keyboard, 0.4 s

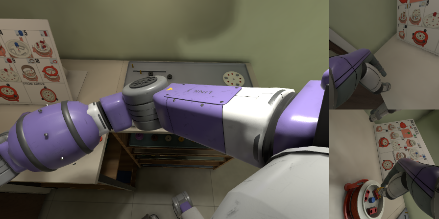R -337 439 183, 22 90 38, -75 -10 65, 0, tips 15 38 124, 16 56 125, 6 44 67, -10 41 59. L -532 399 139, 0 100 0, 96 0 -27, 9, tips 15 -29 124, 15 -64 125, 7 -43 74, -10 -40 66. Base. Head -29 60. Camera 533, 0 86 51, 100 0 0

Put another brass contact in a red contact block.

R> d2 f21 l2 L> x1
